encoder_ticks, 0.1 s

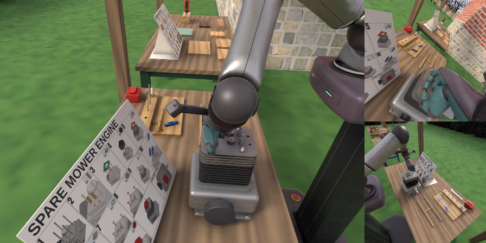R joints -11 63 48 84 116 -92 -16, 478 226 216, 0 0 -100, 4 -100 0, 2, tips 17 34 106, 19 58 108, 7 45 63, -10 42 57, -22 42 52. Torso joints 784. Base. Camera 527 687 628, 4 -81 -59, -100 -6 3
1926,2768,2589,3001,3367,1006,1861,2,17,34,106,19,58,108,7,45,63,-10,42,57,-22,42,52,784,0,0,2048

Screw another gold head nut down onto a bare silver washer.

1927,2825,2580,2846,3555,928,2095,0,18,44,101,20,49,103,7,45,63,-11,43,57,-22,42,52,784,0,0,2048
